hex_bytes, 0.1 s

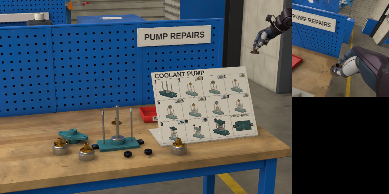R 495 389 2006, -49 87 -8, -16 0 99, 6, tips 14 26 104, 13 51 105, 6 38 53, -9 36 47, -18 35 43. Base. Camera 712, 0 30 96, 100 0 0

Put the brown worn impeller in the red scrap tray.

800800800800800800FFF8008008008008008008008008008008008008008008007297068C4
